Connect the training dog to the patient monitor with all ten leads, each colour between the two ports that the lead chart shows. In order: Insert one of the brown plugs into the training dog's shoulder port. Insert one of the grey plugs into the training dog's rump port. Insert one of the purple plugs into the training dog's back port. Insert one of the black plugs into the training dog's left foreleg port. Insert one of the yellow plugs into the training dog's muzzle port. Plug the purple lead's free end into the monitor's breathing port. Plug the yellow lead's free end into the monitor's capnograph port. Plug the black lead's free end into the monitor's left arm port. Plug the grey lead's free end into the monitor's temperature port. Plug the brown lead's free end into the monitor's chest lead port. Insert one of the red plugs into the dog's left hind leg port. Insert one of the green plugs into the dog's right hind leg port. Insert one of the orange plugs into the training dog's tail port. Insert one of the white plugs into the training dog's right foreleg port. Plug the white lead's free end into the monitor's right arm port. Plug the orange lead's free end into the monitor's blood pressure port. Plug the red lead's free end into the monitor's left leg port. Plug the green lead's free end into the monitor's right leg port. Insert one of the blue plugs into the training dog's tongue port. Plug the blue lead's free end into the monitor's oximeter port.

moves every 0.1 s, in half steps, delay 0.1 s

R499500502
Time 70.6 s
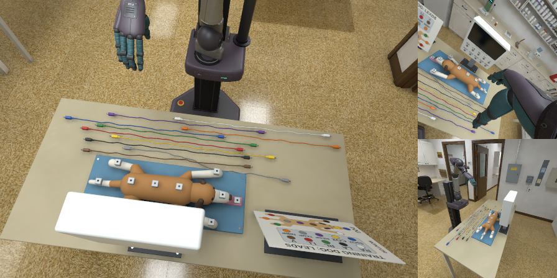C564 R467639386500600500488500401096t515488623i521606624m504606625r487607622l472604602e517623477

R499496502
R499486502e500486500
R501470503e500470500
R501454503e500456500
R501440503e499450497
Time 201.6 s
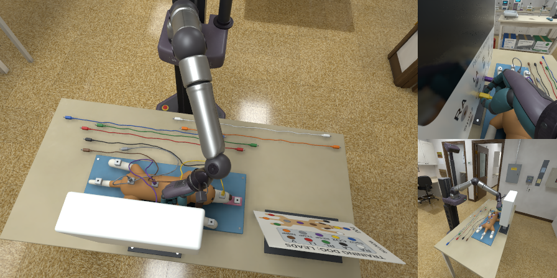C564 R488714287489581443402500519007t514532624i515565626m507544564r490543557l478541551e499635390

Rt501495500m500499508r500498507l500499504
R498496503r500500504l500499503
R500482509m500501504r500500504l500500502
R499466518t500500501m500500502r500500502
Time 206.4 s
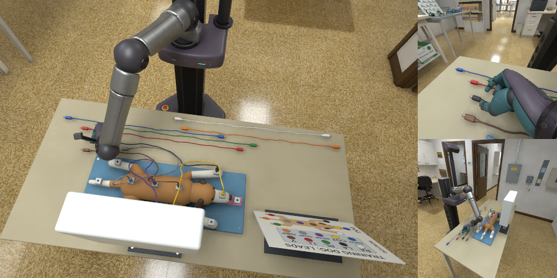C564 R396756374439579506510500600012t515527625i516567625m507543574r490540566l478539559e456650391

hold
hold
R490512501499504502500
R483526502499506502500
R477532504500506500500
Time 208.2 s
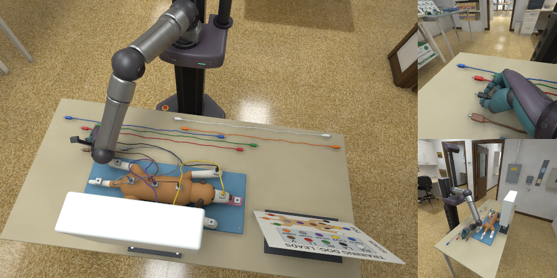C564 R390763375439579508513500599003t517534625i516561626m507543574r490540566l478539559e452659391

Rt498502499i500498499
Rt499508497i501492497m500500499r500500499l500500499
Rt500515494i502486495m500500497r500500497l501500497
Rt500519493i503483494
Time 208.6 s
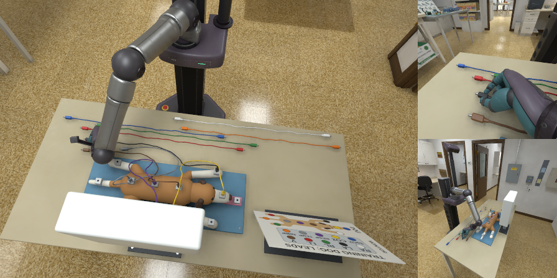C564 R390763375439579508513500599000t517536625i516559625m507543573r490540565l478539558e452659391

Rm500500497r500500497
Rm500500497r500500497l501500498
Rm500500497l501500498
Rm500500497r500500497l500500498
R501500503m500500497r500501497l500500498
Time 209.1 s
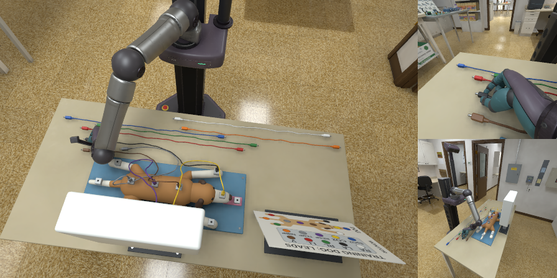C564 R390763375439579508513500599000t517537624i516559625m507544568r490540561l479539555e452659391

R501490503
R501476503m500500497r500501497l500501498
R501454503t500514495i502486495m500500497l500501498e511466501
R503434502t500509497i501491497r500501498
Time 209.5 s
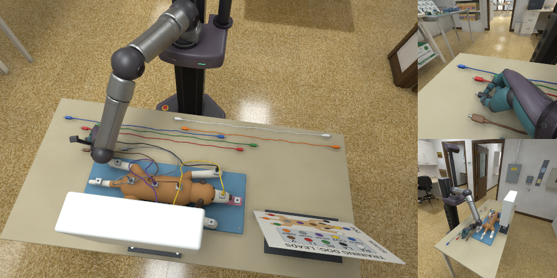C564 R390760375439579508513500599000t516537624i516559625m507544565r490541557l478540552e452656391

R512406495500496500500t500507498i501493498m500501498l500501499
R520384488500492500500r500502499
R531370481500486500500
R541366475500482500500t501508498
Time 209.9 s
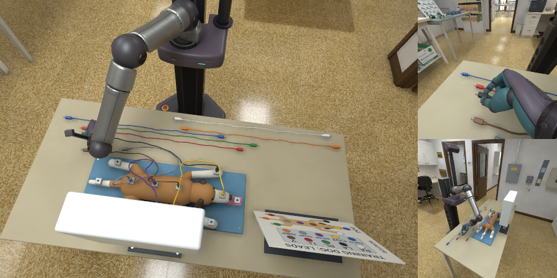C564 R392743373439579505509500600001t516536625i516560626m507545563r490543556l478541551e457642394

R548366472502480501500
R550366468503480499500e555410533
R550368468503480499500t501509497i501491497
R550368468500478500500t501511496i501490496
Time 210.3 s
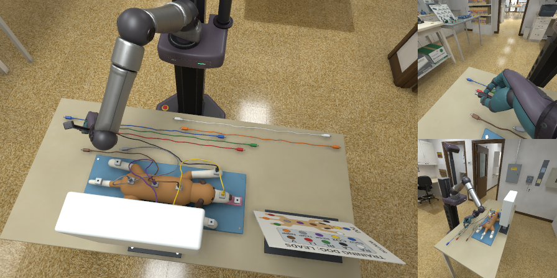C564 R400721368439579499497500600001t516536625i516560626m507545563r490543556l478541551e465625400

R552368467500478500500t501508497i501492497
R558374466500476500500
R575400452500468500500i501492498
R589430442501462498500t501509497i502491497
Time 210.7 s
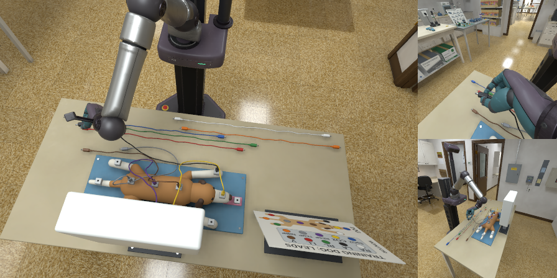C564 R410701361440579490483500599001t516536624i516560625m507545563r490543556l478541551e473613408

R602462431501456498500t500508498i501492498
R610482426501452498500
R612494425500450500500m500500501
R613498423500450500500e551494499
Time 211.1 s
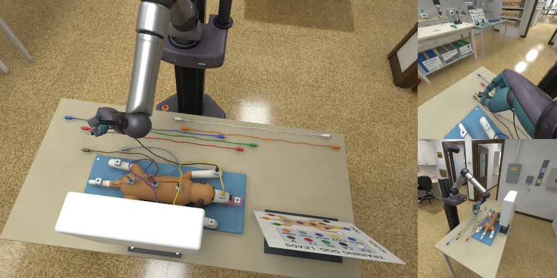C564 R428696348445580475458499591001t516536624i516560625m507545563r490543556l478541551e481609410

R612498425500450500500
R613500423500450500500
R611498424501448498500
R611500424501450498500
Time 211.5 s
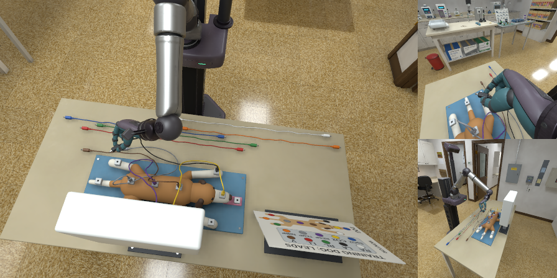C564 R449696333456580459431499572001t516536624i516560626m507545564r490543556l478541551e488609409

R611498424501450498500
R611496424500450500500
R612488422498448499500
R610480421499448497500
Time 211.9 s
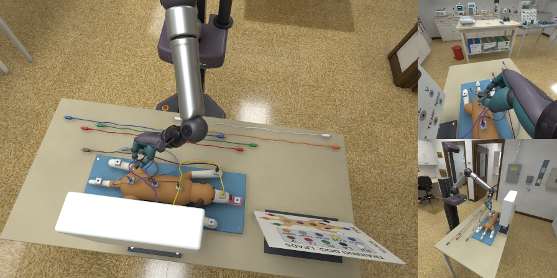C564 R466696321468580450415499553001t516536624i516560626m507545564r490543556l478541551e493610408

R609470423499450497500
R603468422501452498500t501508497i501491497
R588494419500458500500
R566528418500466500500
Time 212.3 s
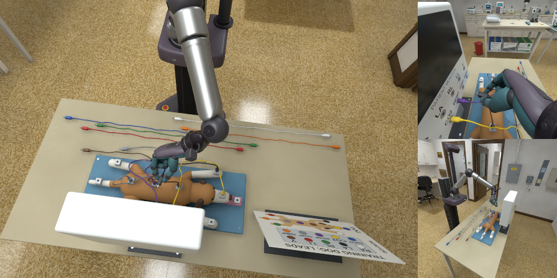C564 R484692307483581444404499528001t516536624i516560625m507545564r490543556l478541551e497612406

R535550421t502510497i502490497m499500499e519560449
R511552431498490499500t502512496i502488496
R500536454t502514496i502486496
Rt501515495i502485495
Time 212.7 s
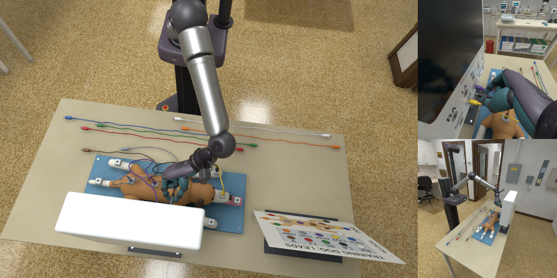C564 R489700295488581443402499519001t517536624i516559625m506545563r490543556l478541551e499622398

Rt501510497i502490497
Rt500507498i501492497
hold
Rm500500501
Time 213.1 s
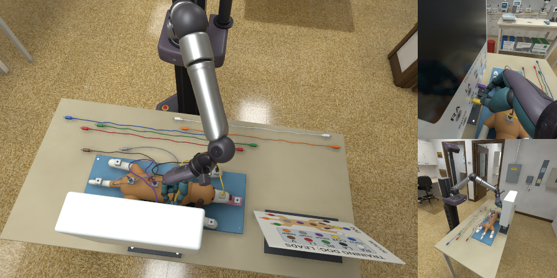C564 R489701294489581442402500519001t517536624i516559625m506545563r490543556l478541551e499623397

hold
R496498503
R494498503
hold
hold
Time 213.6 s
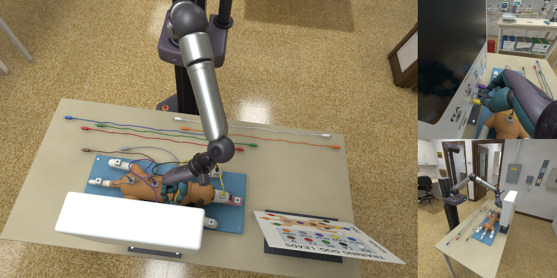C564 R488701294489581442402500519001t517536624i516559625m506545564r490543556l478541551e499623397

hold
hold
R500494491
R499492481
R499492477
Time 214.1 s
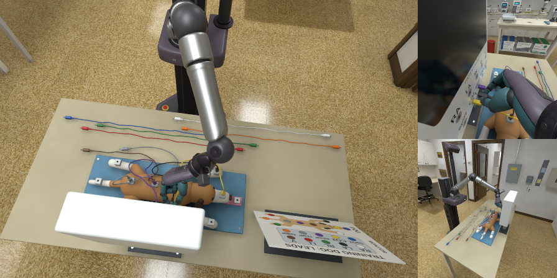C564 R488700293489581442402500519001t517536624i516559625m506545564r490543556l478541551e499624397

R499496481
R496496486
R497496489
hold
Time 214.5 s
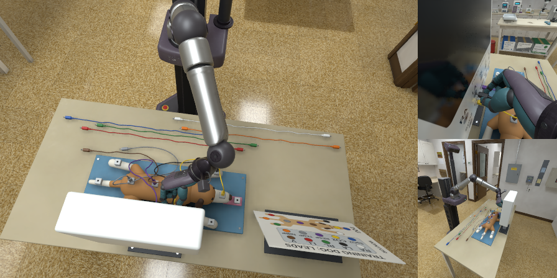C564 R488700290489581442402500519001t516536624i516560625m506545564r490543556l478541551e499626395

Rt502509497i502490497
R497500496t503511496i502488496
Rt503512496i502487495m500500499
Rt503514496i502485495
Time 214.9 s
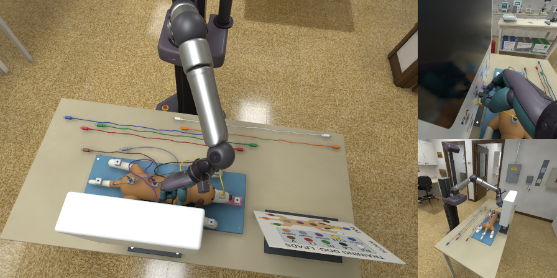C564 R488700289489581442402500519000t516537624i516559625m506545563r490543556l478541551e499627394

Rt503515495i503484494
Rt504525490i505475489m500500501
Rt506533483i507467482
R499498497t506533483i507466482m500501500
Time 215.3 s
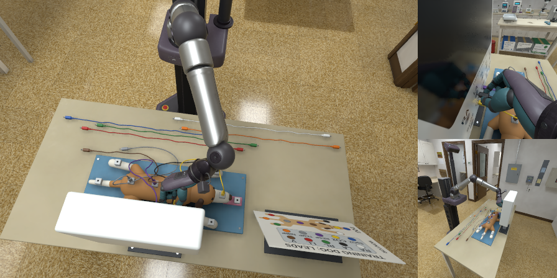C564 R488700289489581442402500519000t516538624i516559625m506545563r490543556l478541551e499627394

R501498494
R504500489m500500499
R507500483i507466481
R508502482
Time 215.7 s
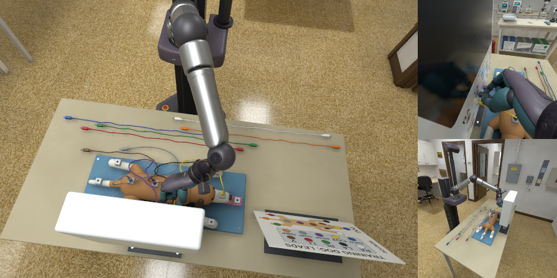C564 R489700288488581443402499519000t516539624i516560625m506545563r490543556l478541551e500628394

R506502481
R503502481t504532483i507465482
R499502481
R495502484
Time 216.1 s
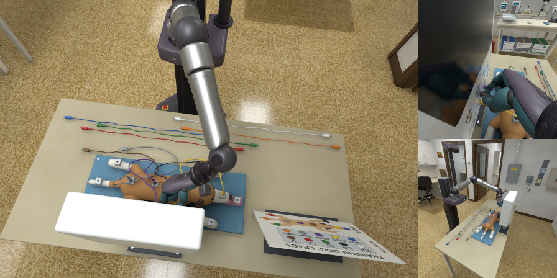C564 R489700287488581443402499520000t513541623i515562626m506545562r490543556l478541551e500630393

R492502486
hold
R496500495
hold
hold
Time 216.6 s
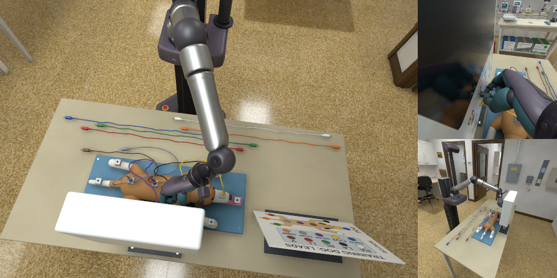C564 R488700286488581443402500519000t512541623i515561626m506545562r490543556l478541551e500630392

R497500496
R497500498
R497500494
R496500491
hold
R496502491
hold
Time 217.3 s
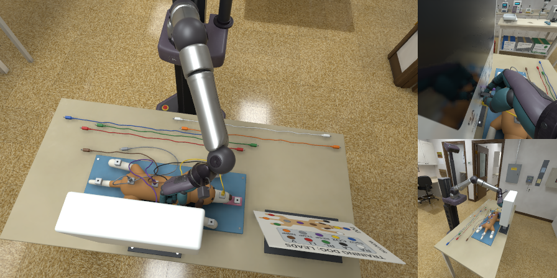C564 R488700286488581443402500519000t511541622i515561626m506545562r490543556l478541551e500630392

R496502491
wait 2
R495500497
R493500501
R493498505
R492498510
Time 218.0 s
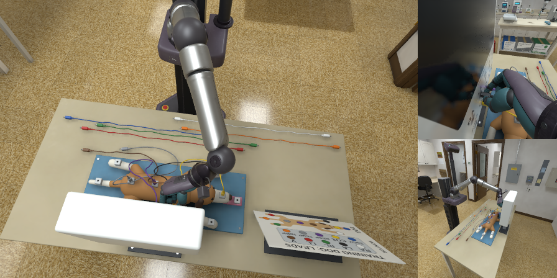C564 R488700286489581442402500519000t512540623i515561626m506545562r490543556l478541551e499629393

hold
hold
R494496506
hold
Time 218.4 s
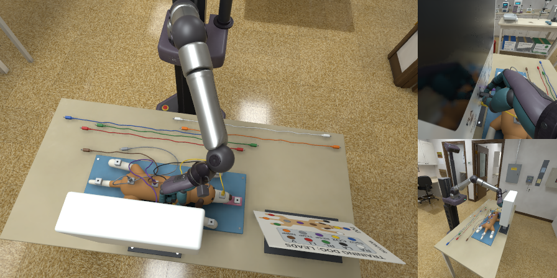C564 R488700287489581442402500519000t513540623i516560626m506545562r490543556l478541551e499628393

hold
Rt506525489i505473488
Rt502509497i501490497
Rt500499500i500501500
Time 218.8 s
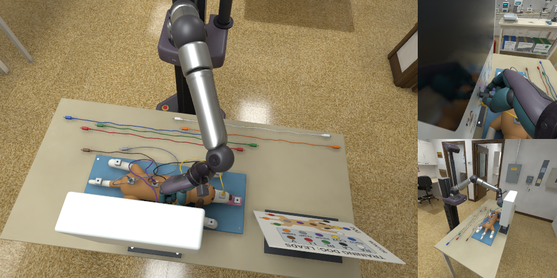C564 R488700287489581442402500519000t513538624i515561626m506545562r490543556l478541551e499628394

Rt500497500i500503500
Rt500496500i500505500
Rt502492500i500507500m500499505r500498504l500499501
Rt502491500i499503500m500499504r500499504l501498505
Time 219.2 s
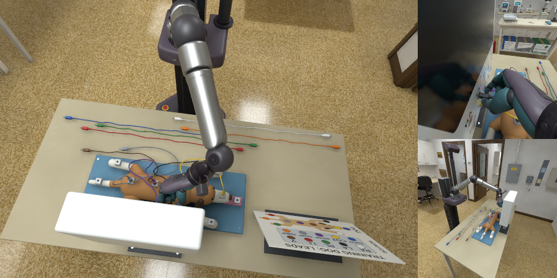C564 R487699287489581442402500519007t513533624i516566626m506544563r490542557l478541551e499628394

Rt502494501m500499507r500498507l500499504
R498496503m500500504l500499503
R500482509m500500503r500500503l500500502
R501466519t500501500m500500502r500500502
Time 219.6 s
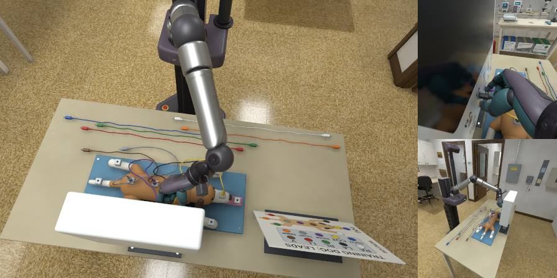C564 R488699287489581442402500519013t515527625i515567626m506543569r490541563l478539556e499627394

R501450528m500500502r500500502l501500502
R502442538m500500502
R499438559500504500500m500500502r500500502l500500502
R493440578500510500500m500500502l500500502
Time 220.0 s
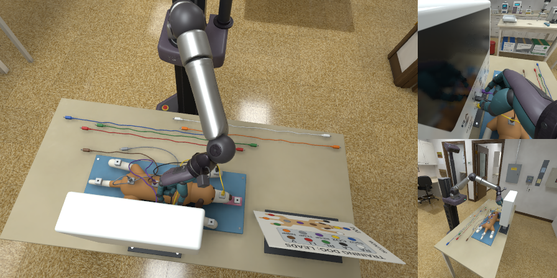C564 R488691293489581442402500519012t515528624i515567626m506543572r490541565l479539558e498620399

R476472592500524500500m500500502
R459512594500536500500m500500502e505472528
R445544591500546500500m500501502
R441554586499550502500
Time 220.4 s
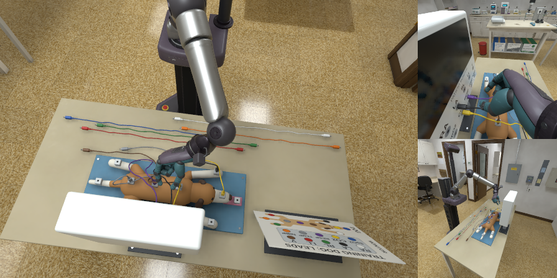C564 R481691310477580445408500539012t515528624i515567626m507543574r490541566l479539560e498613405

R439546585499552502500
R439536585499552502500
R439528585500552500500
R437526584502550501500
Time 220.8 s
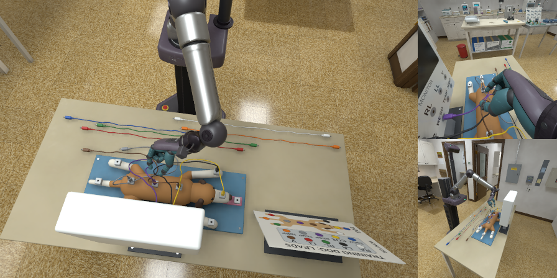C564 R472697322463580452421500561012t515528624i515567626m507544575r490541566l479539560e497613405

R437524581502550501500
R437524581500550500500
R438524582499552502500
R438524582499552502500
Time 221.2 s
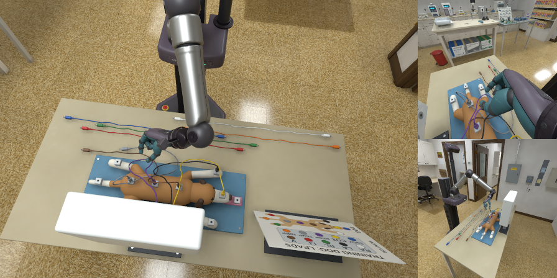C564 R462701335451580465441500581012t515528624i515567626m507544575r490541566l479539560e494613405

R438526582500552500500
R438532580500550500500
R439554576500548500500
R444580572500544500500
